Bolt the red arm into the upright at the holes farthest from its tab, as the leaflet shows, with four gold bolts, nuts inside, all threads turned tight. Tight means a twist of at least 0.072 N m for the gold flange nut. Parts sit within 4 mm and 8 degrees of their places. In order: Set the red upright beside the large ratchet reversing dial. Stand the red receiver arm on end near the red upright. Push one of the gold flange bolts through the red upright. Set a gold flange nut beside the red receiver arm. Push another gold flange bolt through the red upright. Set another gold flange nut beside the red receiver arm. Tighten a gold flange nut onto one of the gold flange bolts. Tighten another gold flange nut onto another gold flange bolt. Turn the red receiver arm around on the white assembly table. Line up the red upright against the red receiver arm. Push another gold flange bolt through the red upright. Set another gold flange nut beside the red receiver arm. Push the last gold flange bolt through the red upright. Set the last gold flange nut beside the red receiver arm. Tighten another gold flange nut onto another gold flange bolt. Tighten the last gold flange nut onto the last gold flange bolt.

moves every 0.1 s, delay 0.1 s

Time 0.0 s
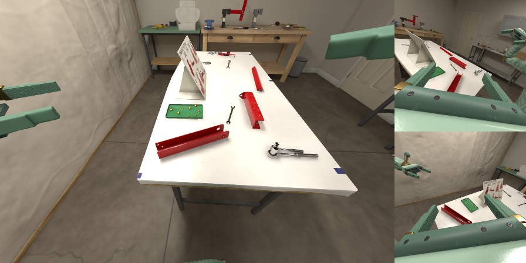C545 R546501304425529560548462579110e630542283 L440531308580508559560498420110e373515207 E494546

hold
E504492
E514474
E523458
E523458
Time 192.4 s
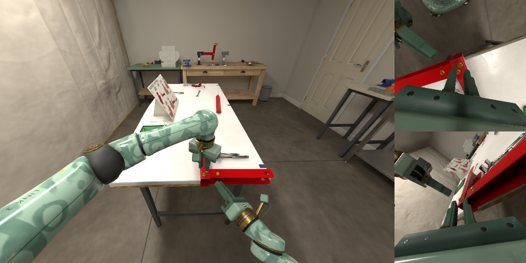C535 R526610329450501586568562539014e596612223 L512605341500600500416500554017e450556304 E500535

R501494506520500464515e515493518
R502496519515500474500e512494528
R502499531509499485500
R502504532504499493500
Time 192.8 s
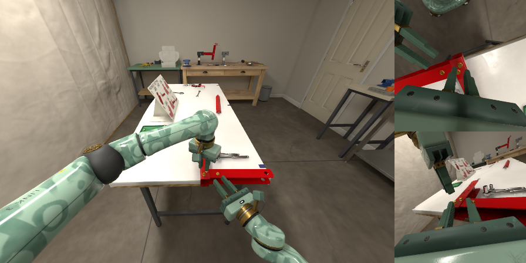C535 R526608333450501587586507550029e602610232 L512605341500600500416500554017e450556304 E500535

R501507525
R501507513
R500506503
R500504499
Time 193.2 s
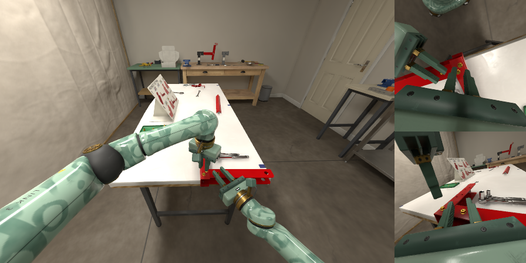C535 R527610344449501586586500551029e601610241 L512605341500600500416500554017e450556304 E500535

hold
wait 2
R500500500
R500501500
R500502500
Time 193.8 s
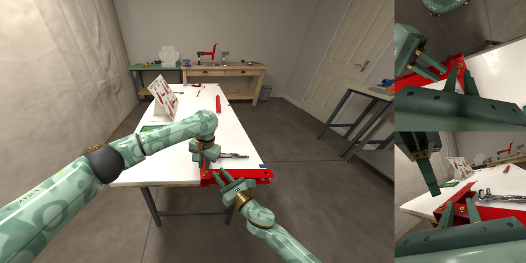C535 R527612344449501586586500551029e600610240 L512605341500600500416500554017e450556304 E500535

R500503499
R500503499
R500502499
R500502500
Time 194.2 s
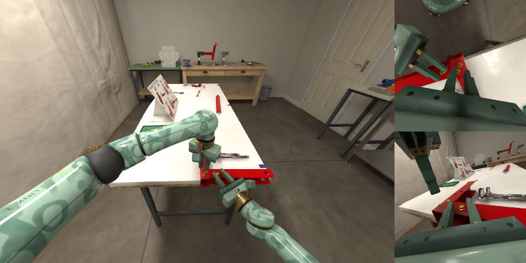C535 R527613344449501586586500551029e599611239 L512605341500600500416500554017e450556304 E500535

R500499500
hold
hold
hold
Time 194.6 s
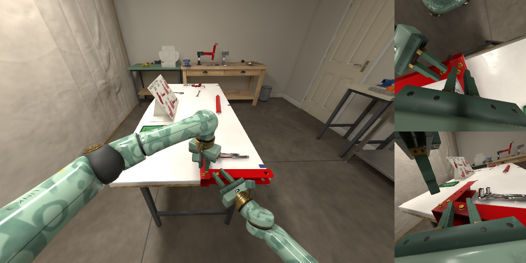C535 R527613344449501586586500551029e599611239 L512605341500600500416500554017e450556304 E500535

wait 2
R500499499500500500491
R501498499
R502498499
R502498500
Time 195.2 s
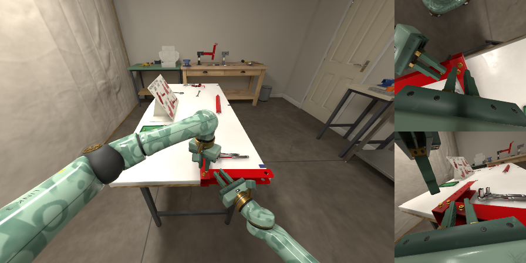C535 R527613343449501586586500551020e599610240 L512605341500600500416500554017e450556304 E500535

hold
hold
hold
R500499499500500500480
hold
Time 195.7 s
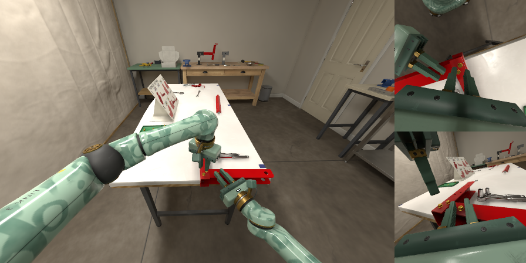C535 R528612344449501586586500551020e600610240 L512605341500600500416500554017e450556304 E500535

hold
hold
hold
hold
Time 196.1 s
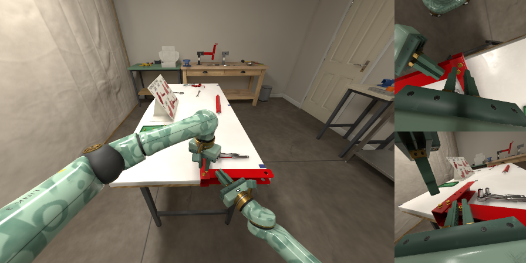C535 R528612343449501586586500551010e600610240 L512605341500600500416500554017e450556304 E500535

R501497498 L500504500
R503494494 L500508500
R509493484499500502500 L500510499
R513494475497500506500 L500509499
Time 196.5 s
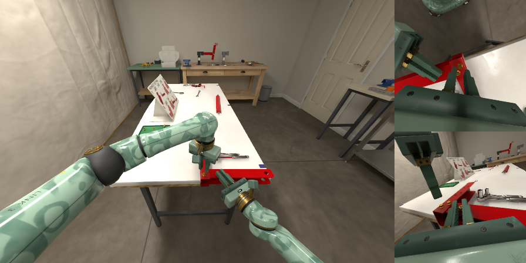C535 R529611341449501586586501551010e602609239 L512608341500600500416500554017e450558304 E500535

R511498476491500516500 L500505499
R506503483485500527500
R501506492480500537500
R497506497477500542500
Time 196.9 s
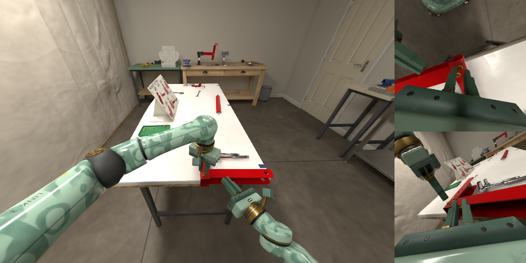C535 R533611333448501586580536548010e604609229 L512610341500600500416500554017e450559303 E500535

R496506499475500543500
R496507499475500543500
R496507499475500543500
R496507499475500542500
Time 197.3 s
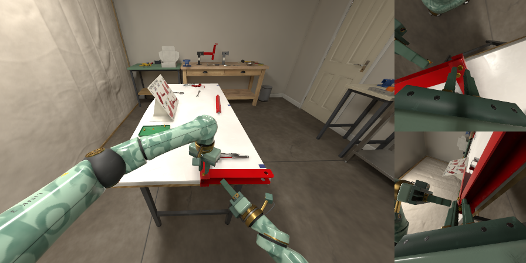C535 R531614332448500585536591522010e598611225 L512610341500600500416500554017e450559303 E500535

R496506499475500542500
R496507499475500543500
R496507499475500543500
R496506499475500543500
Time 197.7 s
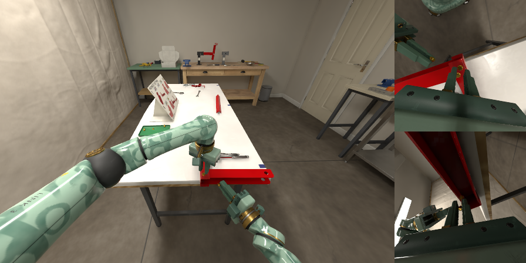C535 R530617332448499585471594483010e595613223 L512610341500600500416500554017e450559303 E500535

R496507499475500543500
R495507499475500543500
R495506500476499541500
R495505501477497538500
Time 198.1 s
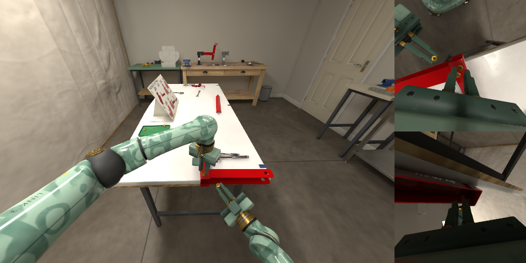C535 R528621332448499586423544454010e592614223 L512610341500600500416500554017e450559303 E500535

R490504502482489528500
R486502504489482516500
R490502505494481506500e550466563
R494501504498485500500e537466554
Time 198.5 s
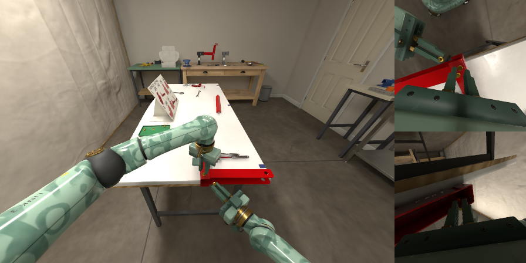C535 R522622333434498575425501434010e602609236 L512610341500600500416500554017e450559303 E500535

R498500501500491499500e520479531
hold
hold
hold
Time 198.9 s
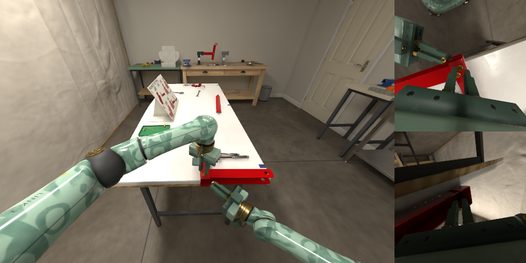C535 R521622334426499568432500426010e612600250 L512610341500600500416500554017e450559303 E500535

hold
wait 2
R497499501
R494500503
R490500506
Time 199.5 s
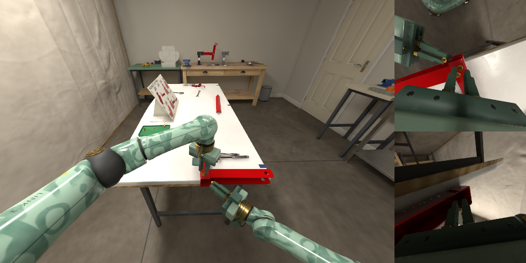C535 R521622334426499567433501426010e612600251 L512610341500600500416500554017e450559303 E500535

R488499509
R487499511
R487500511
R488500509
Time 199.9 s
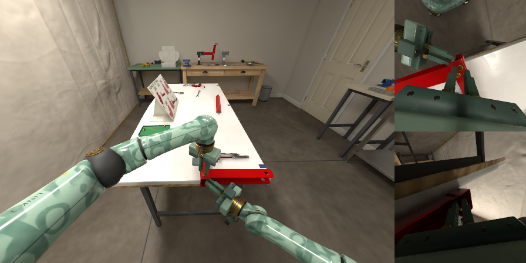C535 R515622338426498567433501426010e607602254 L512610341500600500416500554017e450559303 E500535

R491499507
R495499504
R498499502
R500498501
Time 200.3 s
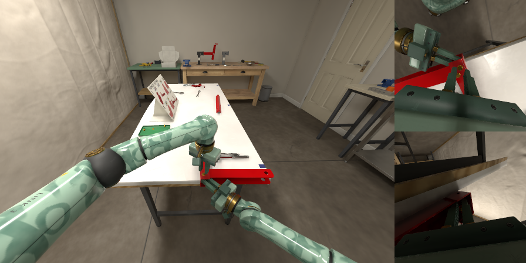C535 R512622341426499567432501426010e603604257 L512610341500600500416500554017e450559303 E500535

hold
R500497499
hold
hold
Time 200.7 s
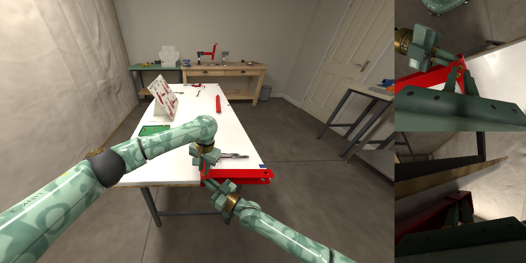C535 R512622341426499568432501426010e603604257 L512610341500600500416500554017e450559303 E500535

hold
hold
R500498500
R500497500
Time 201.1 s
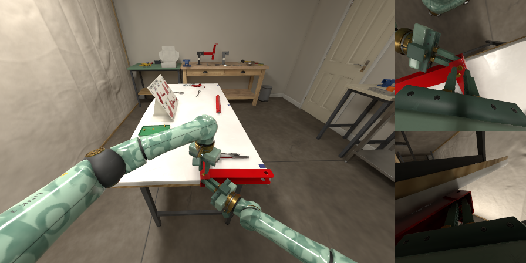C535 R512621341426499568432501426010e603604257 L512610341500600500416500554017e450559303 E500535

R500497499
R500500500
hold
hold
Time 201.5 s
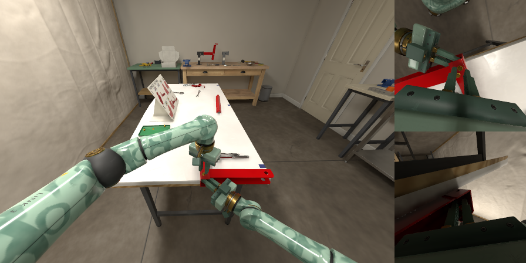C535 R512621341426499567433501426010e603604257 L512610341500600500416500554017e450559303 E500535

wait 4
R500498499
hold
R500497500
R500497500
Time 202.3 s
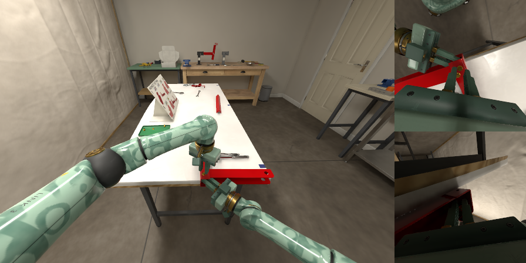C535 R512621341426499567432501426010e603604256 L512610341500600500416500554017e450559303 E500535

R500497499
R500497499
R500496500
R500496500
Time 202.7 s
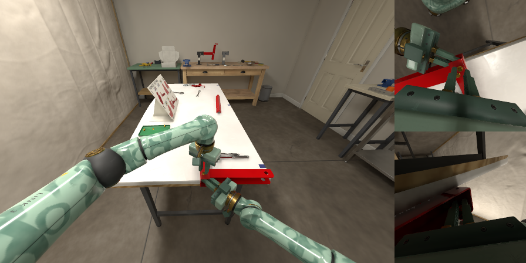C535 R512620341426499567433501426010e603604256 L512610341500600500416500554017e450559303 E500535

R500495500
R500499500
hold
hold
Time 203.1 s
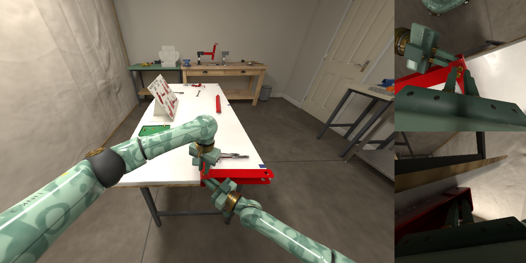C535 R512620341426499567433501426010e603604256 L512610341500600500416500554017e450559303 E500535

hold
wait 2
L500500499500493500500
L500500499500485500500
L501501499500475500500
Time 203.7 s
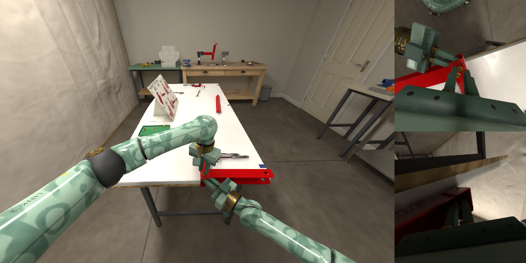C535 R512620341426499567433501426010e603604256 L512610341500600500414500551017e450559303 E500535

L501502498500466500500
L501502498500461500500
L501502498500460500500
L501502498500462500500
